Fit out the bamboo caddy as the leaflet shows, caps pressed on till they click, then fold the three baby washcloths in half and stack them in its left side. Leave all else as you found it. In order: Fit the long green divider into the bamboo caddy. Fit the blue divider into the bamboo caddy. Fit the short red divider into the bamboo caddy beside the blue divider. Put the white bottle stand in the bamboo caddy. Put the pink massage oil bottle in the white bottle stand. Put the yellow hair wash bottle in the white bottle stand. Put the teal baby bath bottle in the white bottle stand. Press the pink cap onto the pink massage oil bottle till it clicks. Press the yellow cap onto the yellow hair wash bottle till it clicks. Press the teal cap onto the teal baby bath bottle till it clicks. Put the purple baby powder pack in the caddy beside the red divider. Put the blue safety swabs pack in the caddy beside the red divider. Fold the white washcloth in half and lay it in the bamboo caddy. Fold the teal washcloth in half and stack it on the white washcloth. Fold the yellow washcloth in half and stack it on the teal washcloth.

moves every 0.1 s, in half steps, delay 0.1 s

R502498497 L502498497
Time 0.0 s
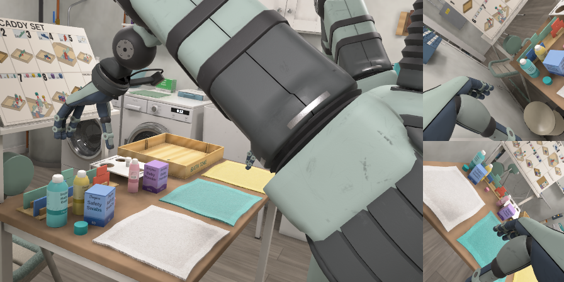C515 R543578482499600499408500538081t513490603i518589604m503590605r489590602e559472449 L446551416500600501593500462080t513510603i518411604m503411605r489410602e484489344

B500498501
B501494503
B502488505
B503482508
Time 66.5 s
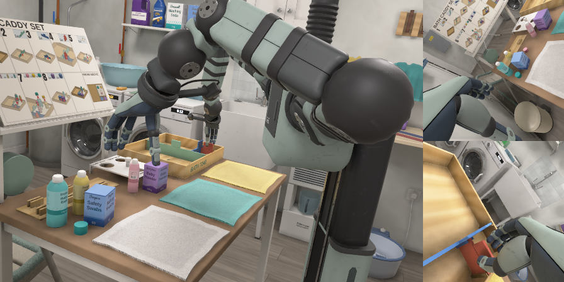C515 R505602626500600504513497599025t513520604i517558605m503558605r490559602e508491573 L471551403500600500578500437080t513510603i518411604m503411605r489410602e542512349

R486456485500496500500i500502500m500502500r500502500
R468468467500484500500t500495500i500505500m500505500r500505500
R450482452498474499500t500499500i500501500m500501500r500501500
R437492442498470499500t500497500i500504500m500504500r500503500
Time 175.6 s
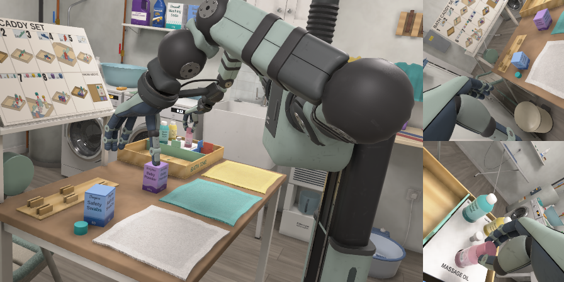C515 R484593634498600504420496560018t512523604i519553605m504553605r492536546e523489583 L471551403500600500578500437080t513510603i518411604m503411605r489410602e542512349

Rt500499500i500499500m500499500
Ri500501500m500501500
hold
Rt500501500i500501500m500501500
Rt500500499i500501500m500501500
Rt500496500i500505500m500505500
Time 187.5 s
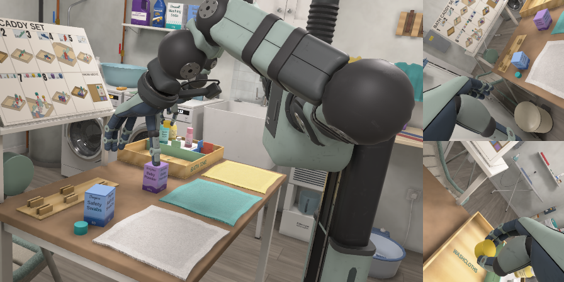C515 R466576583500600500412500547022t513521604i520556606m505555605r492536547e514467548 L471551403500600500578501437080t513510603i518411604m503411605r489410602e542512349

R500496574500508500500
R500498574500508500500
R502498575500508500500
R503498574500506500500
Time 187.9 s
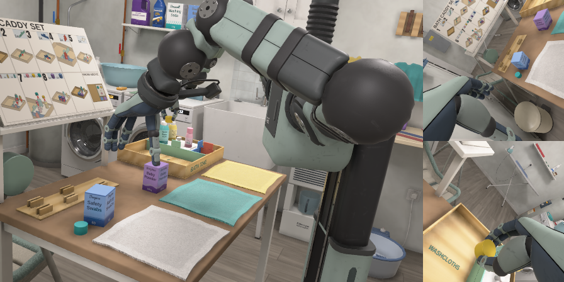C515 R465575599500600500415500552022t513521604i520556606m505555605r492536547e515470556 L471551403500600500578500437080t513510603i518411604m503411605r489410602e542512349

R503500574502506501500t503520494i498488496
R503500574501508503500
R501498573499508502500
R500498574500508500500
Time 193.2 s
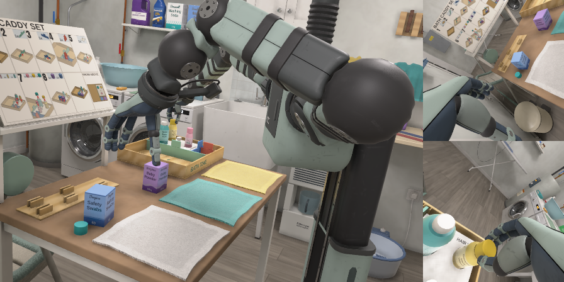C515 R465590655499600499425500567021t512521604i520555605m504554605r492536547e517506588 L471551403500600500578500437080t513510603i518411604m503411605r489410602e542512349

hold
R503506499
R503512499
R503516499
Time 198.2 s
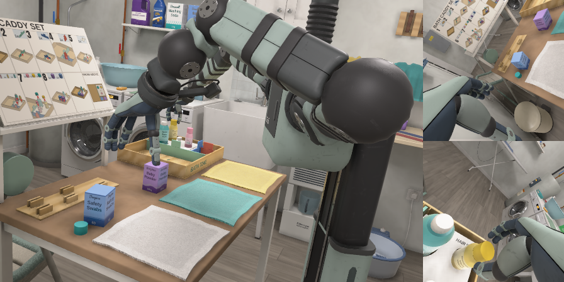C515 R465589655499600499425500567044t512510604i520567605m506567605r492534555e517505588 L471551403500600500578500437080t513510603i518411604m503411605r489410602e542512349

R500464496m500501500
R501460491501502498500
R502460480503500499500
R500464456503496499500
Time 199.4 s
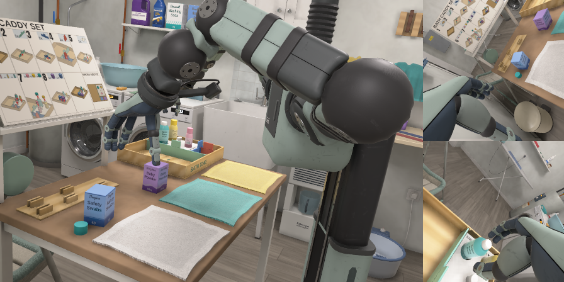C515 R464574621501600502417500556045t512510604i520568605m506568605r492534555e515479569 L471551403500600500578500437080t513510603i518411604m503411605r489410602e542512349

R497492419500490500500
R497492419500490500500
R499492420501490498500
R497492419501490498500
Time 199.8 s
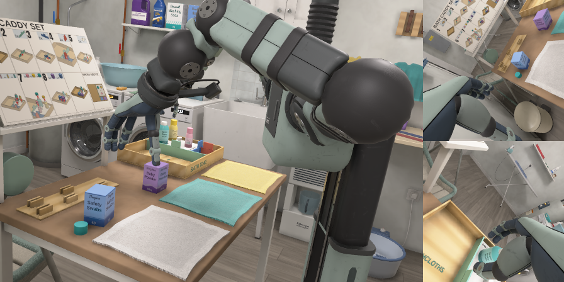C515 R463573604501600503413500549045t512510604i520568605m506568605r492534555e514472559 L471551403500600500578500437080t513510603i518411604m503411605r489410602e542512349

R492494419500490500500
R490498419500490500500
R489500421500490500500i500501500m500501500
R487500420500490500500
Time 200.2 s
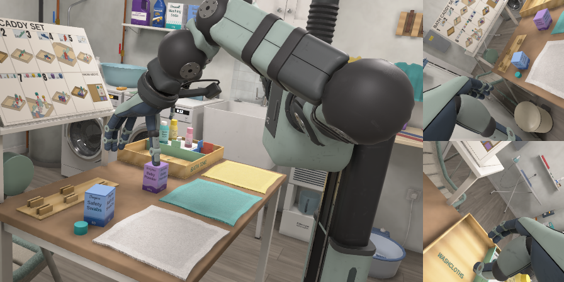C515 R461572586502600504410500543045t512510604i520568605m506568605r492534555e513468548 L471551403500600500578500437080t513510603i518411604m503411605r489410602e542512349

R486500422500492500500
R486502422501492498500
R485502419501492498500
R487502420500492500500
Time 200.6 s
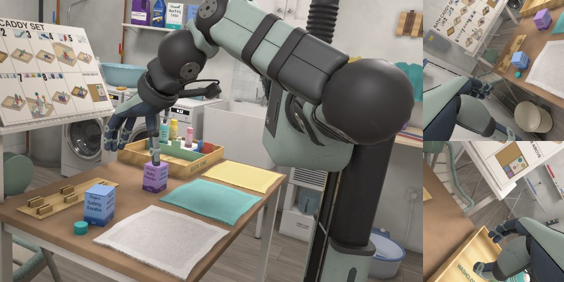C515 R457572568502600505407500537046t512510604i520569605m506569605r492534555e511466536 L471551403500600500578500437080t513510603i518411604m503411605r489410602e542512349

R486500422502490501500t500499500
R486500422502490501500
R486502422500490500500
R486502422500492500500
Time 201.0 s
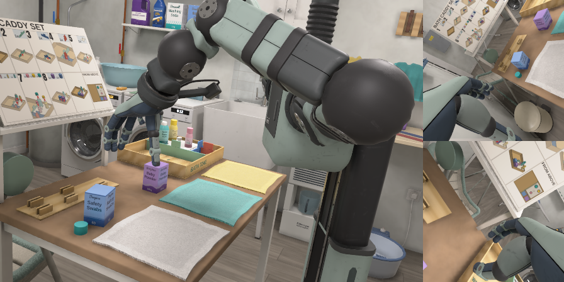C515 R454572551501600506405500530047t512510604i520569605m506569605r492534555e510466523 L471551403500600500578500437080t513510603i518411604m503411605r489410602e542512349

R486502422500492500500e504504454
R486500422501490498500e505500475
R488500423501490498500e505498491
R488502423502492501500e499500497
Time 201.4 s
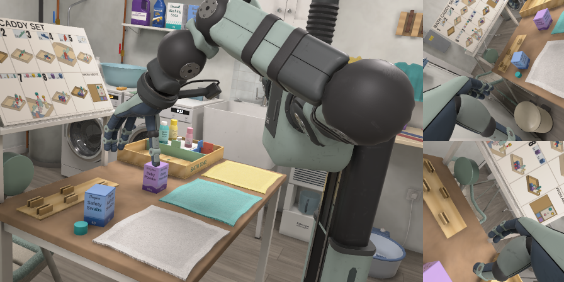C515 R450573533502600507403500523047t512510604i520569605m506569605r492534555e511467514 L471551403500600500578501437080t513510603i518411604m503411605r489410602e542512349

R486502422502492501500e496504500
R486500422500492500500e492508493
R486500422500492500500e491510488
R486502422500490500500e485512491
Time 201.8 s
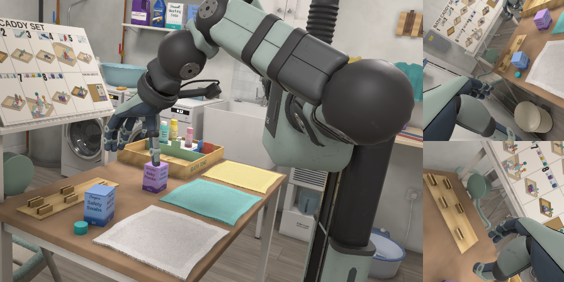C515 R447573516502600508402500517047t512510604i520569605m506569605r492534555e511467513 L471551403500600500578500437080t513510603i518411604m503411605r489410602e542512349

R488502423500490500500e480516495
R488500423502492501500e481518489
R488500423502492501500e481522484
R487502420500490500500e482524480
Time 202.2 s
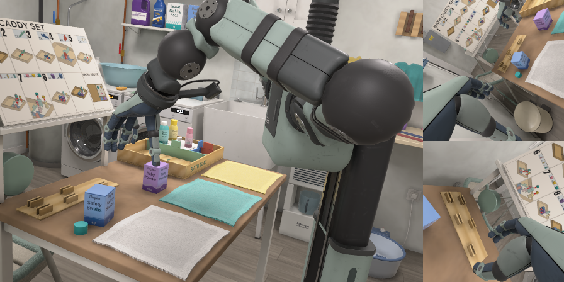C515 R443574498501600510401500511047t512510604i520569605m506569605r492534555e508470510 L471551403500600500578500437080t513510603i518411604m503411605r489410602e542512349

R486502422500490500500e476526481
R486502422501490498500e471532485
R486504426501492498500e476534479
R489506440500494500500e478532478
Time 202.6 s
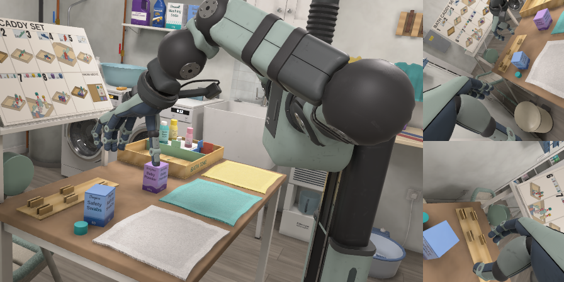C515 R440574481501599510400501503047t512510604i520569605m506569605r492534555e503476507 L471551403500600500578501437080t513510603i518411604m503411605r489410602e542512349

R492506451499496502500e479530485
R492508458499496502500e478532489
R490508462500496500500e479534488
R490508462500496500500e480534486
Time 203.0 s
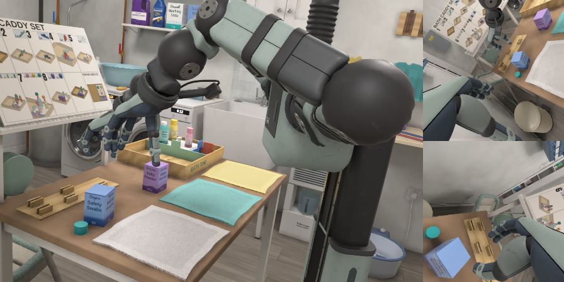C515 R437576470500599510400500500047t512510604i520569605m506569605r492534555e499482503 L471551403500600500578501437080t513510603i518411604m503411605r489410602e542512349

R491510460500496500500e480538483
R491510460499496502500e481540482
R490510462499496502500e483540481
R490514462500496500500e484544479
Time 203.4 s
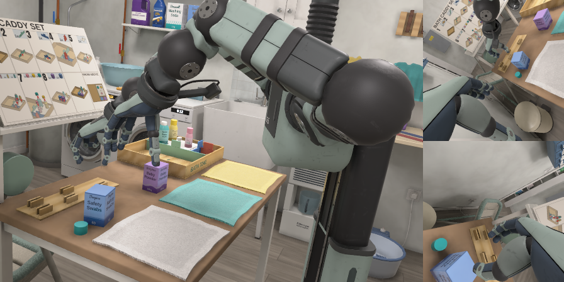C515 R434578460500599510400500497047t512510604i520569605m506569605r492534555e495489500 L471551403500600500578501437080t513510603i518411604m503411605r489410602e542512349

R492518467500496500500e486544480
R494520475e489540484
R498522485e491534488
R500522493e491530492
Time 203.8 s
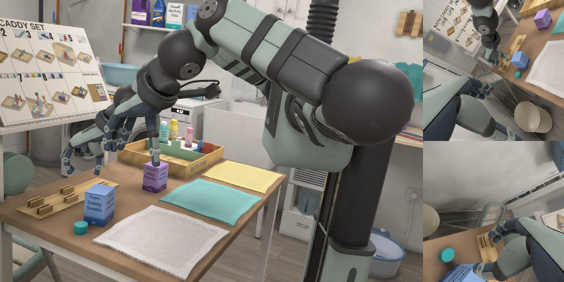C515 R432583453500599511400501495047t512510604i520569605m506569605r492534555e492498497 L471551403500600500578501437080t513510603i518411604m503411605r489410602e542512349

R501524498e491528495
R502524501e492526498
R502522501e493524500
R502514501e492522502
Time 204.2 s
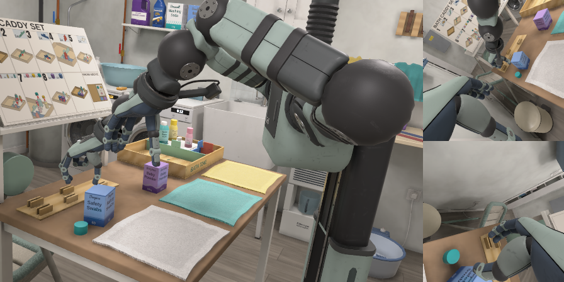C515 R432588453500599511400500495047t512510604i520569605m506569605r492534555e490503496 L471551403500600500578501437080t513510603i518411604m503411605r489410602e542512349

R503510502e493518500
R502506504
hold
hold
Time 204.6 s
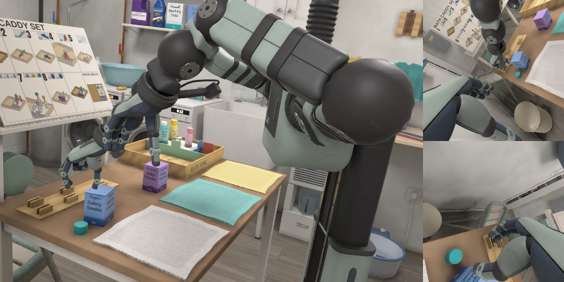C515 R432591453500599511400500495047t512510604i520569605m506569605r492534555e489506497 L471551403500600500578501437080t513510603i518411604m503411605r489410602e542512349

hold
hold
hold
R501498505
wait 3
R503504502
R503510502i500501500m500501500e495518501
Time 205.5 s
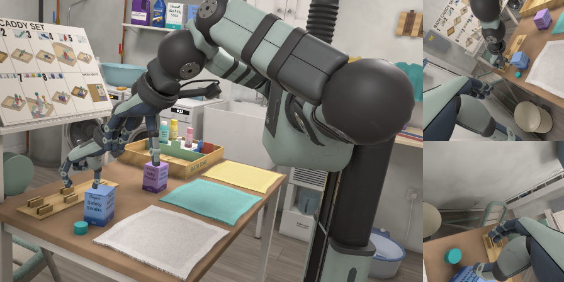C515 R432590453500599511400500495047t512510604i520569605m506569605r492534555e489506497 L471551403500600500578501437080t513510603i518411604m503411605r489410602e542512349

R503514502e494522503
R502518504e494524503
R502522504e495524501
R502524504e495526501
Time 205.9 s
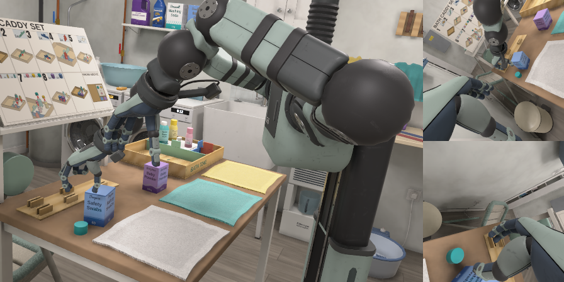C515 R432594453500599511400500495048t512510604i520570605m506570605r492534555e488510498 L471551403500600500578501437080t513510603i518411604m503411605r489410602e542512349

R503524502e495528501
R503524502e496528500
R502526504
R502524504
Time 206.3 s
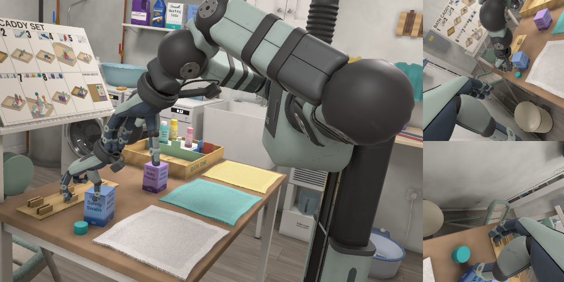C515 R432599453500599511400500495048t512510604i520570605m506570605r492534555e486515498 L471551403500600500578501437080t513510603i518411604m503411605r489410602e542512349

R502524504
R502524504499500502500
R503524502
R503522502
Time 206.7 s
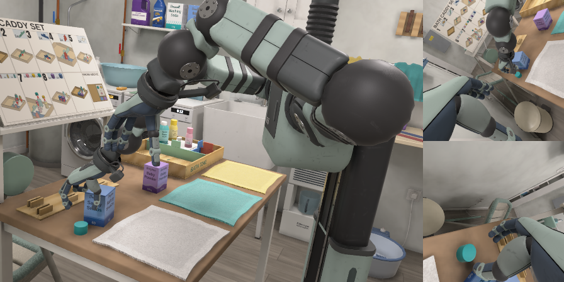C515 R432605453500599510400500495048t512510604i520570605m506570605r492534555e486519498 L471551403500600500578501437080t513510603i518411604m503411605r489410602e542512349

R503522502
R501518503
R501516503
R502514504
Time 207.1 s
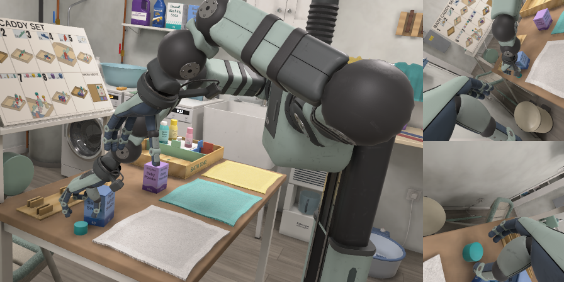C515 R432610453499599510400500495048t512510604i520570605m506570605r492534555e486522497 L471551403500600500578501437080t513510603i518411604m503411605r489410602e542512349

R503514502
R503514502e497522501
R503514502e496526507
R501512505
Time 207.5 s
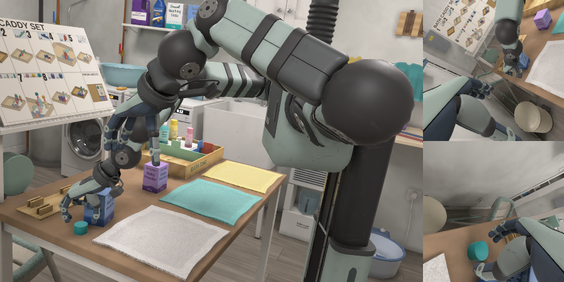C515 R432614453499599510400500495048t512510604i520570605m506570605r492534555e486526497 L471551403500600500578501437080t513510603i518411604m503411605r489410602e542512349

R502512504
R502510501
R502508501
R503506502
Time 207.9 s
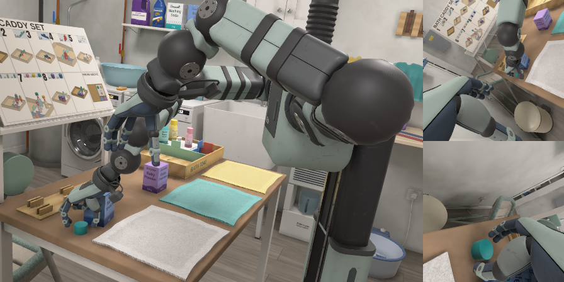C515 R432617454499599510400500495048t512510604i520570605m506570605r492534555e486529497 L471551403500600500578500437080t513510603i518411604m503411605r489410602e542512349

hold
hold
R501498503
hold
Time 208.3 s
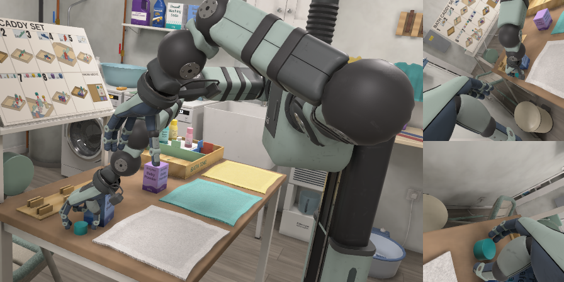C515 R432618454499599510400500495048t512510604i520570605m506570605r492534555e486529497 L471551403500600500578501437080t513510603i518411604m503411605r489410602e542512349

Rt500503500i500498500m500498500
Rt500506500i500495500m500495500
hold
Ri500495500m500495500
Rt500504500i500495500m500495500
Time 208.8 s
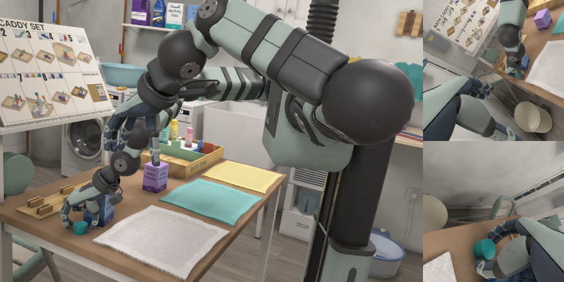C515 R432618454499599510400500495039t512514604i520566605m506566605r492534555e486530497 L471551403500600500578501437080t513510603i518411604m503411605r489410602e542512349

Ri500495500m500495500
Rt500503500i500495500m500496500
Rt500503500i500495500m500495500
Ri500495500m500496500
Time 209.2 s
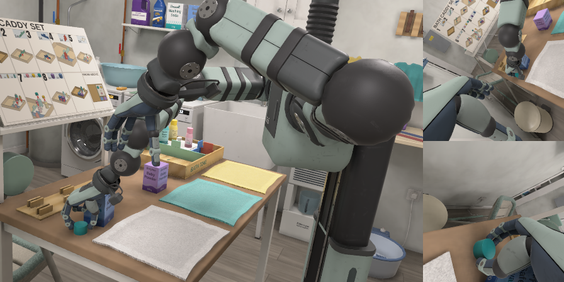C515 R432618454499599510400500495030t512517604i520560605m506560605r492534555e486530497 L471551403500600500578501437080t513510603i518411604m503411605r489410602e542512349

Rt500498500i500500499m500496500
Rt501504500i500497500m500499500
Rt502516497i499492498m499495498r500500498
Rt502526493i498488497m499491496
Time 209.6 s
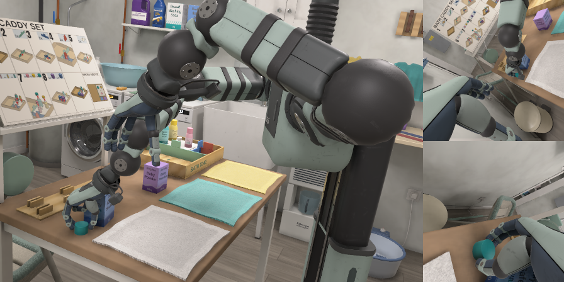C515 R432618454499599510400500495029t512516604i520558605m506557605r492534555e486530497 L471551403500600500578501437080t513510603i518411604m503411605r489410602e542512349

Rt502520495i499490497m500492497r500500497
Rt502520494i498487496m500491497
Rr500500498
Rt502521494r500500498
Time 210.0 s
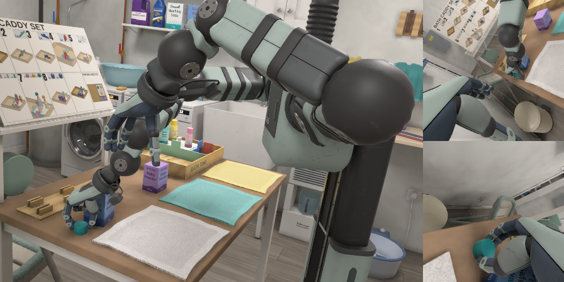C515 R432618454499599510400500495024t512520604i520557605m505556605r492534553e486529497 L471551403500600500578501437080t513510603i518411604m503411605r489410602e542512349

Rr500500498
hold
R503496502r500500498
R503488502
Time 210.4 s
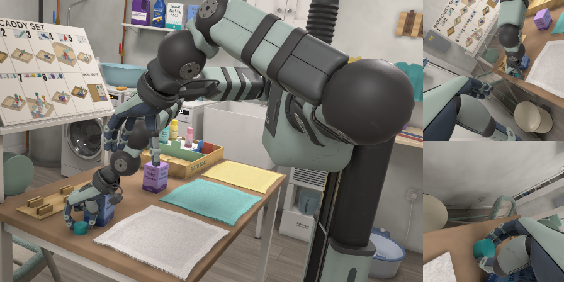C515 R432618454499599510400500495024t512520604i520557605m505556605r492534550e486530497 L471551403500600500578501437080t513510603i518411604m503411605r489410602e542512349

R502478501
R501470503r500501498
R503462502
R503454502
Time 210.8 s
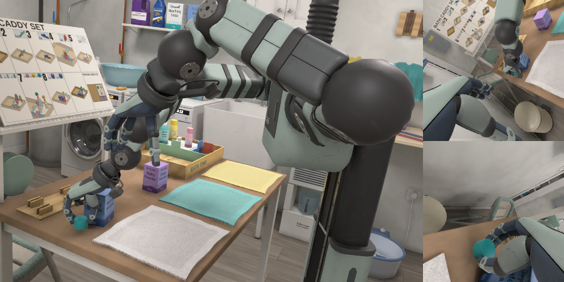C515 R432613454499599510400500495024t512520604i520557605m505556605r492534548e486527498 L471551403500600500578501437080t513510603i518411604m503411605r489410602e542512349

R503452502
R501450503r499501499
R502448501
R502448501
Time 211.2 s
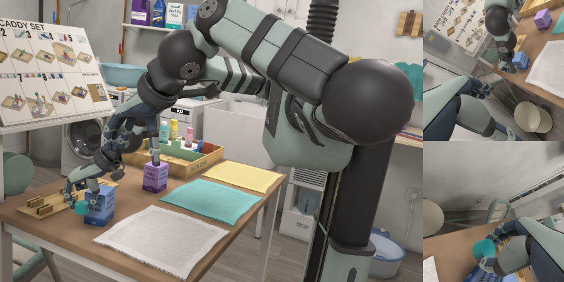C515 R432602454499599510400499495024t512520604i520557605m505556605r491535547e485519499 L471551403500600500578501437080t513510603i518411604m503411605r489410602e542512349

R503450502
R504450509
R507450520
R511452541501502498500
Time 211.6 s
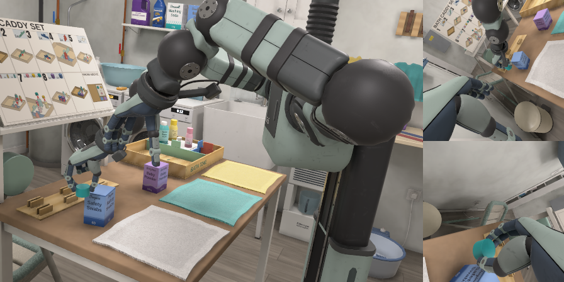C515 R432591454499599510400500495024t512520604i520557605m505556605r491536546e486512501 L471551403500600500578501437080t513510603i518411604m503411605r489410602e542512349

R514454559501506498500e493466554
R515456569500506500500
R516460572500506500500
R517462573500506500500
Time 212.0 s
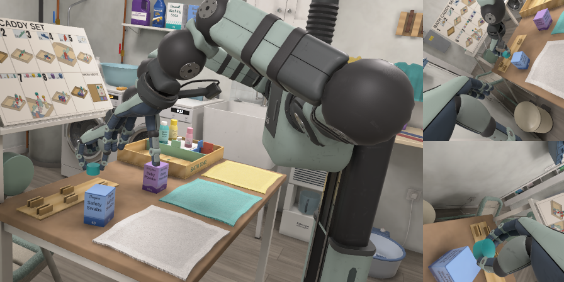C515 R435582467500599510400500498024t512520604i520557605m505556605r491536546e485503513 L471551403500600500578501437080t513510603i518411604m503411605r489410602e542512349

R517462573500508500500
R516470575500508500500e515460553
R516480579501510498500
R516488584501510498500
